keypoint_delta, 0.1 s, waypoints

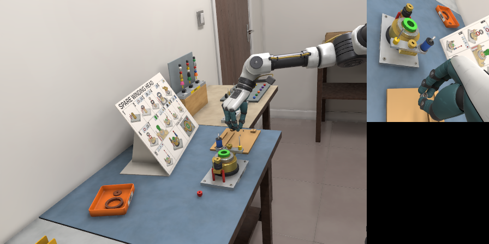R 139 474 1079, -1 100 0, -84 -1 -54, 3, tips 15 36 124, 24 53 125, 6 54 125, -10 41 59, -21 41 53. Base. Camera 567, -5 37 93, 99 13 0

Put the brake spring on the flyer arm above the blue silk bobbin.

R480484476497500497505500502t500505498i500497499m500497499r500500501l500500500 B500500500
